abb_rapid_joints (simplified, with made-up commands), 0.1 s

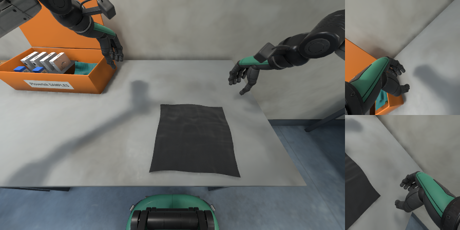R joints 87 73 -63 120 72 -69 31, 535 -241 92, 0 -1 -100, 96 28 -1, 43, tips 15 18 124, 21 76 125, 4 76 125, -13 76 121, -28 78 109. L joints 99 54 -68 101 67 -78 37, 620 212 142, 0 1 -100, -99 13 0, 37, tips 14 -21 125, 21 -73 125, 4 -73 125, -13 -73 121, -28 -75 110. Torso joints 143. Base. Head 0 38. Camera 197 0 369, 60 0 -80, 0 -100 0
T_ROB_R: MoveAbsJ [86.8,73.1,-62.8,120.1,71.5,-69.1,31.1], v10, fine, tool0;
T_ROB_R: g_MoveTo 42.8;
T_ROB_R: Set_thumb [14.9,18.3,124.2];
T_ROB_R: Set_index [21.2,75.9,125.2];
T_ROB_R: Set_middle [3.8,76.2,125.2];
T_ROB_R: Set_ring [-12.8,76.2,121.3];
T_ROB_R: Set_little [-28.0,78.4,109.2];
T_ROB_L: MoveAbsJ [99.5,54.3,-68.3,100.6,67.1,-77.8,36.6], v10, fine, tool0;
T_ROB_L: g_MoveTo 36.9;
T_ROB_L: Set_thumb [14.5,-21.0,124.5];
T_ROB_L: Set_index [21.3,-72.9,125.4];
T_ROB_L: Set_middle [4.2,-72.9,125.5];
T_ROB_L: Set_ring [-12.8,-73.4,121.5];
T_ROB_L: Set_little [-27.7,-75.4,109.5];
Set_torso [142.8];
Set_base [0.0,0.0,0.0];
Set_head [0.0,38.1];

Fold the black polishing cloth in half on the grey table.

T_ROB_R: MoveAbsJ [86.5,72.8,-63.0,123.1,69.0,-70.6,36.4], v150, fine, tool0;
T_ROB_R: g_MoveTo 42.7;
T_ROB_R: Set_thumb [14.9,18.1,124.2];
T_ROB_R: Set_index [21.2,76.0,125.2];
T_ROB_R: Set_middle [3.9,76.3,125.1];
T_ROB_R: Set_ring [-12.8,76.3,121.3];
T_ROB_R: Set_little [-27.9,77.8,109.2];
T_ROB_L: MoveAbsJ [98.5,53.3,-68.8,105.7,65.0,-79.2,42.2], v300, fine, tool0;
T_ROB_L: g_MoveTo 38.2;
T_ROB_L: Set_thumb [15.5,-20.1,124.5];
T_ROB_L: Set_index [21.3,-73.0,125.4];
T_ROB_L: Set_middle [4.2,-73.5,125.4];
T_ROB_L: Set_ring [-12.8,-73.9,121.4];
T_ROB_L: Set_little [-27.7,-75.6,109.5];
Set_base [0.1,0.0,0.0];
Set_head [0.1,38.1];
